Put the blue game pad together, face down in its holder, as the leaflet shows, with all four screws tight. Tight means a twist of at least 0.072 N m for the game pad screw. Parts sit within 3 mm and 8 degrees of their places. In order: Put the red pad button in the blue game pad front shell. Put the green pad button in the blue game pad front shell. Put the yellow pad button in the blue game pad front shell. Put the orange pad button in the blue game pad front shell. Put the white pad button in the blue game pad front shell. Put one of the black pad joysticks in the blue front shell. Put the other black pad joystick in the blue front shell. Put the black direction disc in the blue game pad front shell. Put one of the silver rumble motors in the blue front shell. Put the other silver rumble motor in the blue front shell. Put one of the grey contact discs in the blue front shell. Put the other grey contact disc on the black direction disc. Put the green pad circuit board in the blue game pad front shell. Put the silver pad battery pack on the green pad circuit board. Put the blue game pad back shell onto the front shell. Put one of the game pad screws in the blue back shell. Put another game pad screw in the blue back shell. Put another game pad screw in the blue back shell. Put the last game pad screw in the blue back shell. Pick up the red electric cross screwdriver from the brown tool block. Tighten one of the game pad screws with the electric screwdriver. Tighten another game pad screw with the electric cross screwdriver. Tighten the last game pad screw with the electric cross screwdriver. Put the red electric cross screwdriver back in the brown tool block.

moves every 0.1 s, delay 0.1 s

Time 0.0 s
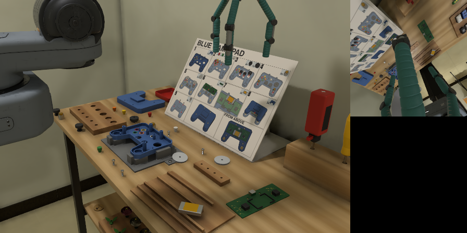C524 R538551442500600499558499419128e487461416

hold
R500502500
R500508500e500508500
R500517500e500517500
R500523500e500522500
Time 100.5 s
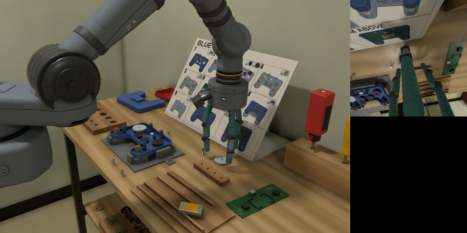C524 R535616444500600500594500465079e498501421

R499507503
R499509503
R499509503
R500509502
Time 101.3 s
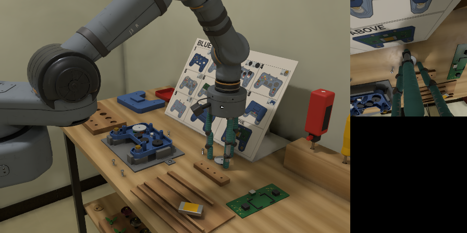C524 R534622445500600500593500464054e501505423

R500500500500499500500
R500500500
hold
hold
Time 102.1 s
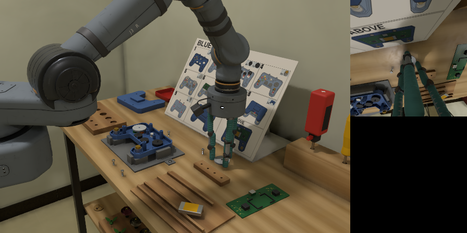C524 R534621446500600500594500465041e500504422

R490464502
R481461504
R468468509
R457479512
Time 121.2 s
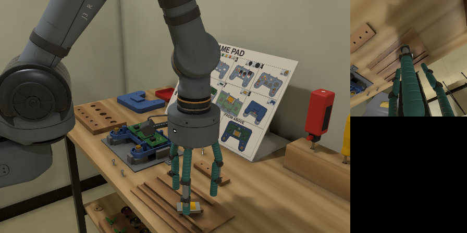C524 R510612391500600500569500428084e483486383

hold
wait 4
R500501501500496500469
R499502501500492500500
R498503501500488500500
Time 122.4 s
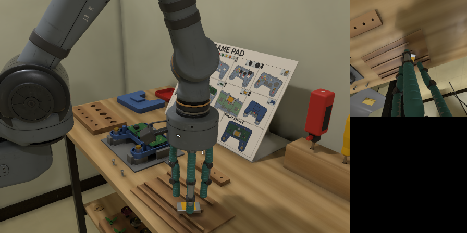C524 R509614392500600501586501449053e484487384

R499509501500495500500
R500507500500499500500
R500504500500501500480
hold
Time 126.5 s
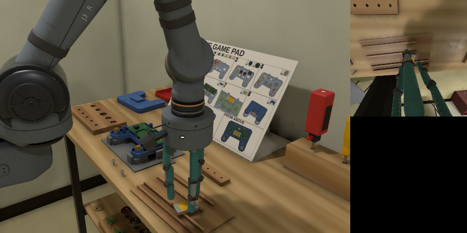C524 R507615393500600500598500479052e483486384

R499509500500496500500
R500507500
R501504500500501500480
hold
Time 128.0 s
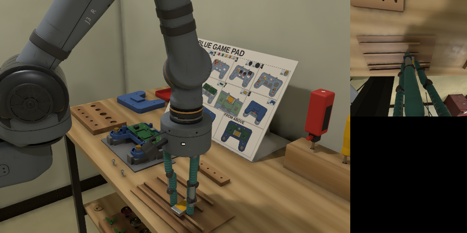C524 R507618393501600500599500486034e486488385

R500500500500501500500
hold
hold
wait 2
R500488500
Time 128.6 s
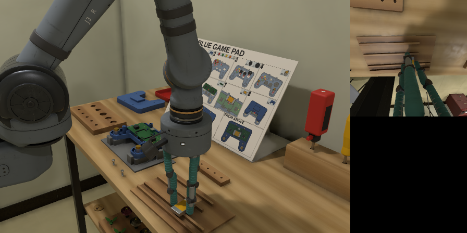C524 R507618393501600500599500484034e486488385

R499476501500501500500
R496471505500508501500
R494473511501514501500
R493479519501518501500
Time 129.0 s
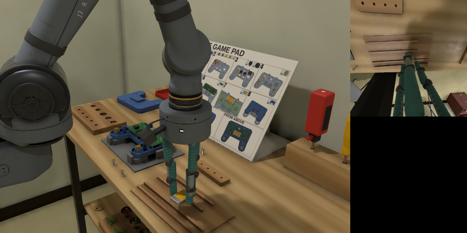C524 R506610394501600500598499480034e479484384

R490485525501519501500
R490490530501519501500
R491494531502519501500
R491497532502519501500
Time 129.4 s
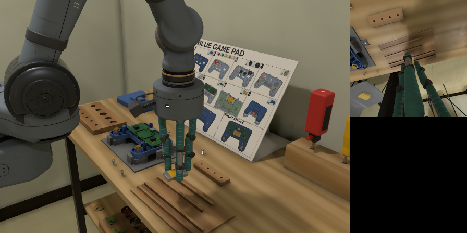C524 R502602405501600502587500451034e471479389

R491498532502518501500e497501512
R491499532502518501500
R490500531503519501500
R489500531503519500500
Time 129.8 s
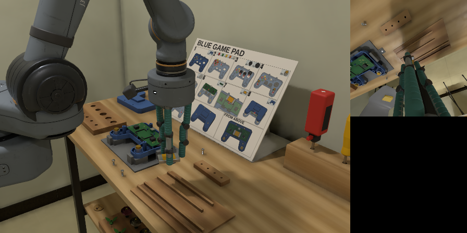C524 R499601417500600503573502431034e471479394

R488500530502519500500e494501514
R487500530502519500500e494501514
R486500529502519500500e494501515
R486500529502518500500e494501514
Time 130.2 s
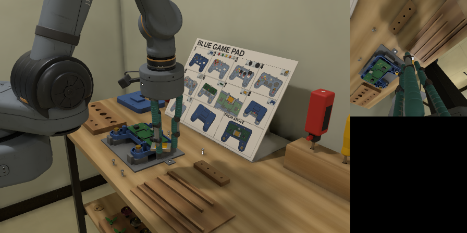C524 R494602430502600506550504414034e469479401

R485500529502518500500e493500514
R486499529502519499500e493501517
R487500530502519499500
R488500531501519500500
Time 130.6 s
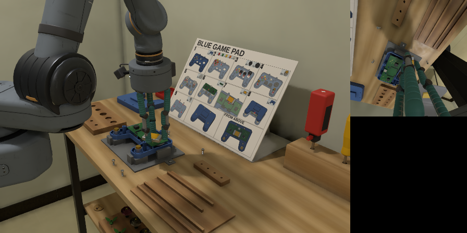C524 R487602444505600507521506402034e465480410

R489501530501519500500
R489502530501519499500
R489503530502519498500
R490504527502518499500
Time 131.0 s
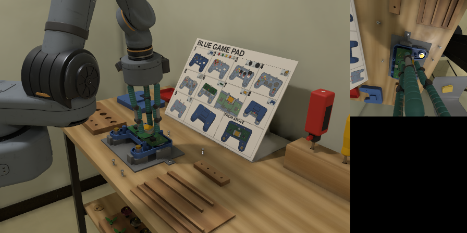C524 R483602456508599507497507400034e463481418

R492507523502516499500
R495511514501511499500
R498513505500505499500
R500509500500502500500
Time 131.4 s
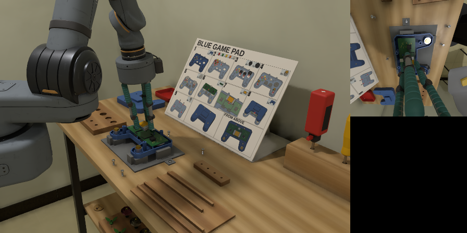C524 R480605465511599506475509404034e462483427

hold
hold
hold
hold
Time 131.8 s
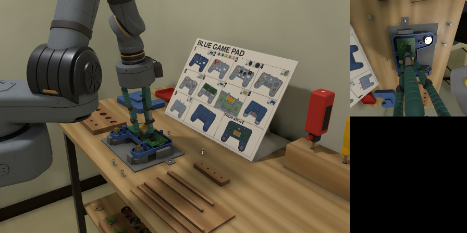C524 R480608465511599506473509404034e462485429

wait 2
R500503500501501500500
R499505500501502500500
R499505500501502500500
R500504500
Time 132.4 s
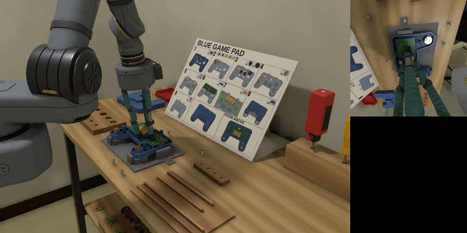C524 R479609465511599507471510405034e462485430

R500504500
R500503500
hold
R500501500
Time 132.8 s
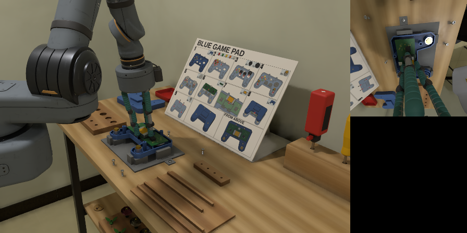C524 R479610465511599507471510405034e463486431

R500501500500500500504
hold
hold
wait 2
R500500500499500500510
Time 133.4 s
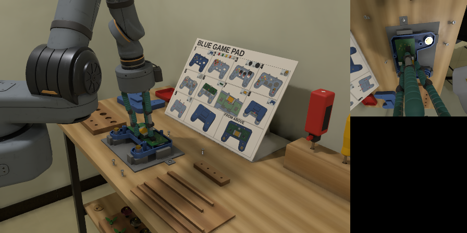C524 R479610465511599507471510405034e463486431

R500500500499500500505
hold
R500501500
hold
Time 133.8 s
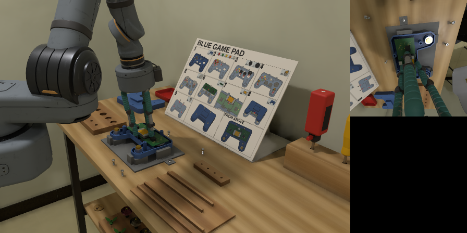C524 R479610466511599507471510405039e463486431

hold
hold
hold
R500494499
R499487502500500501540
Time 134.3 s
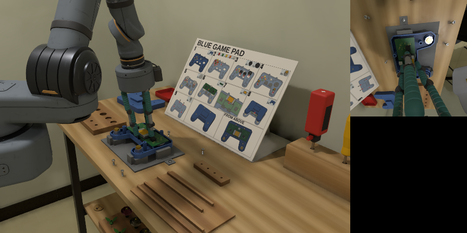C524 R479610465511599507471510405039e462485430

R496484518500500501540
R494487535499501502540
R492493547498501502540
R492497552499501502534
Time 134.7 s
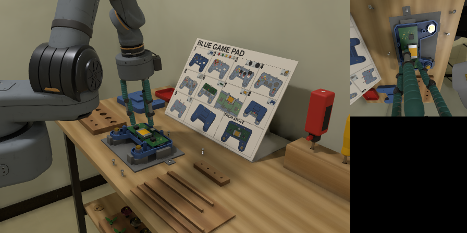C524 R478604475509599506470508405054e461485432

R491498552499501501500
R491499552499501501500
R491500553500501502500
R492500553500501502500
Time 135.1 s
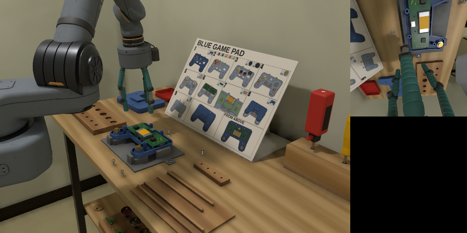C524 R474604498507600503468505405084e460490449

R492499552
R491499552500500501500
R491500552500501502500
R492500553
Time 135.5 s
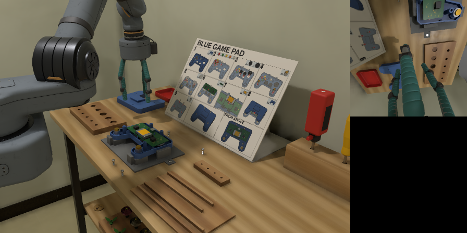C524 R471604520504600501467502406084e458499466

R492501553500501501500
R492502553500501501500
R493506549501500501500
R494510541501500501500
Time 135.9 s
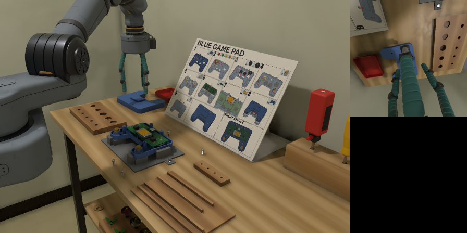C524 R467605544501600500466500406084e453518488

R497514524
R500516510
R503510502
hold
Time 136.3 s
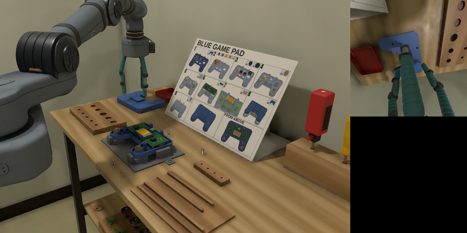C524 R466611550500600500465500406084e451528494

R500500501
hold
hold
hold
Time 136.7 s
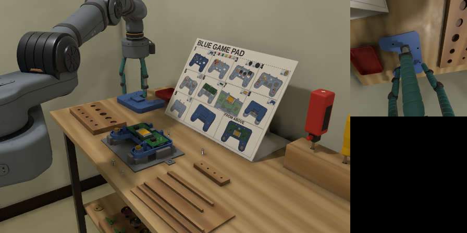C524 R466611550500600500465500406084e451528493

hold
hold
R500504501500500500470
R501508501
R501510501
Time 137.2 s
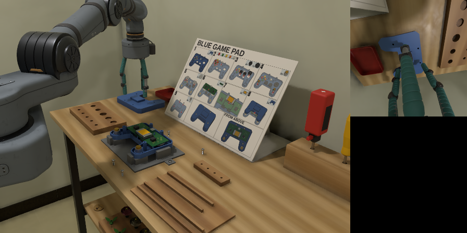C524 R466612550500600500465500406080e451528493

R501510501500501500500
R501510501
R500509501
R500506500
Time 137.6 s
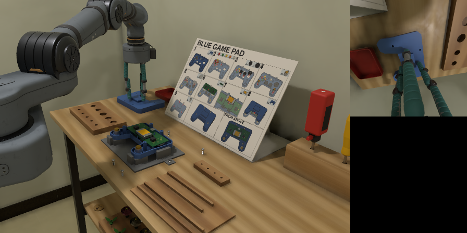C524 R466616551500600500465500407054e451531494

R500503500500501500480
R500501500500500500500
hold
hold
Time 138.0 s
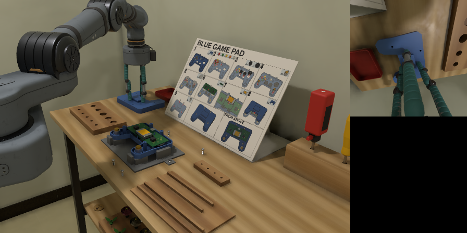C524 R466617551500600500464500407047e451532494

hold
hold
hold
hold
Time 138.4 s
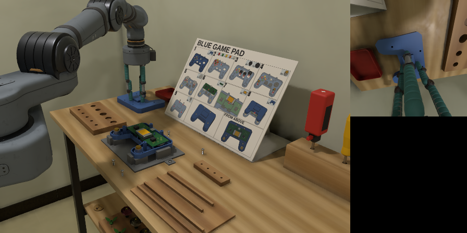C524 R466617551500600500465500406043e451532494

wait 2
R500487500
R500476500500498500500
R500473498500492500500
R500478497500485500500
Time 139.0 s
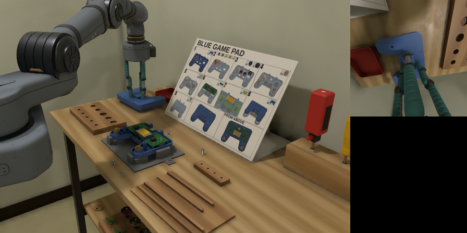C524 R466611551500600501467501406043e451528494

R501481495499481500500
R501481493499480500500
R501482490500481500500
R501484486500481500500
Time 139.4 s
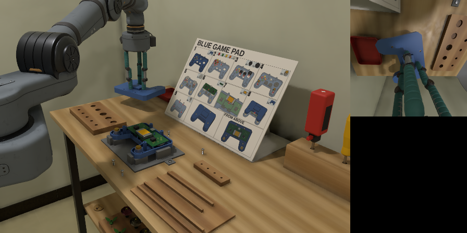C524 R467603549500600500491500400043e451523492

R502487483500481501500
R503489482500481501500
R503491481499481500500
R503493480499481500500
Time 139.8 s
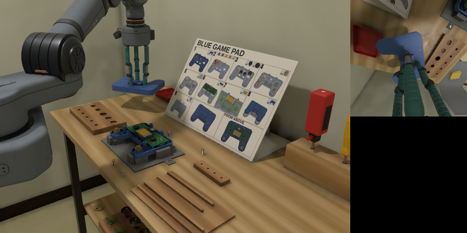C524 R468598543500600501519501402043e453513485

R502495480500481500500e506485482
R503496479500481500500e507487481
R503497479500481500500
R503499479499481501500
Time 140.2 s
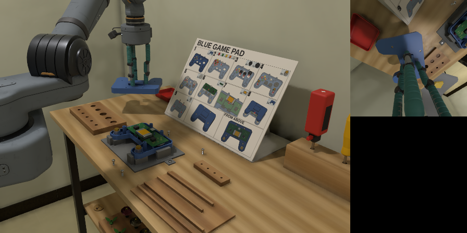C524 R469595533501600501550500413043e456505475

R502500479499480501500
R503500479499480500500
R504499479500481500500
R503499480500481500500
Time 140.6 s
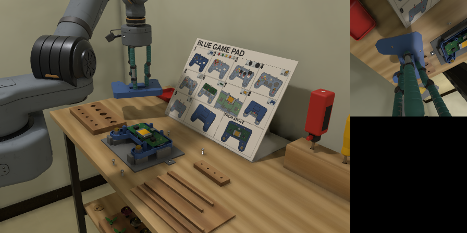C524 R470595525500600500571500429043e457501470

R503500479500481500500
R503500479499481500500
R503500479499481501500
R503500480499481501500
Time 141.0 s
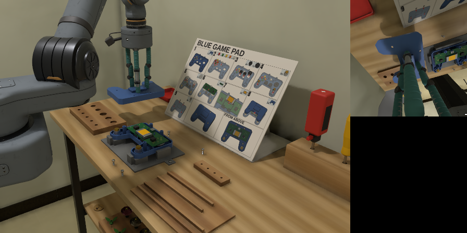C524 R471595516500600501588500452042e459497463

R503500480500481500500
R503500479500481500500
R503500479500481500500
R503500479500481500500
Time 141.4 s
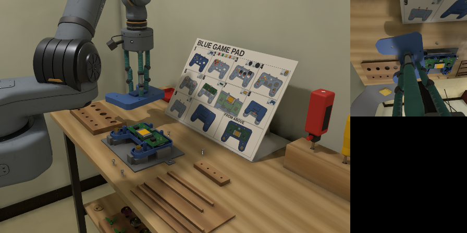C524 R472595508500600500598500479042e460493456

R503500479499481500500
R503499480499481500500
R503500480499481500500
R503500480500481500500
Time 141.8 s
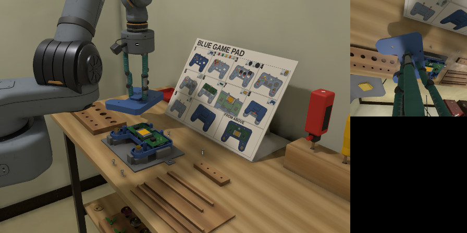C524 R474595499500600500600500508042e461490449

R503500479500481501500
R503500479500481501500
R503500479499481500500
R503500479499481500500
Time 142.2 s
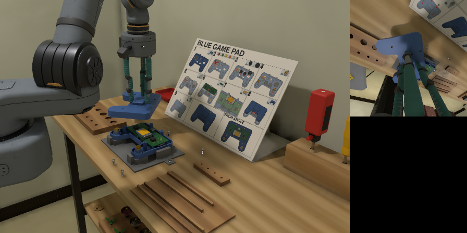C524 R475595489499600500592500540042e462487441

R503500479499481500500
R503501480500481500500
R503501479500481500500
R503501480500481500500
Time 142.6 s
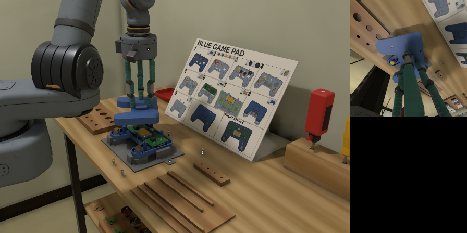C524 R476595481500600500579500561042e462485436

R503502480499481500500
R503503480499481500500
R502505482500482500500
R502507485500484501500
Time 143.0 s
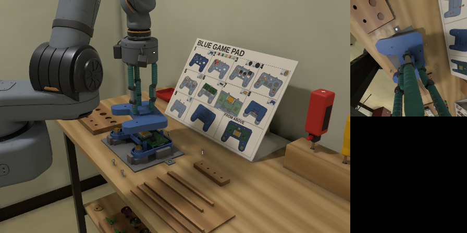C524 R478596472500600500558500582042e463483430

R502510492499489500500
R501512498499494500500
R499509500
hold
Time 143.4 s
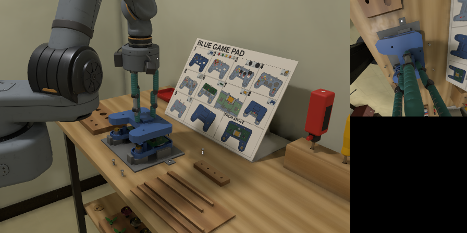C524 R478600468499600499543501590042e464484429

hold
hold
hold
hold
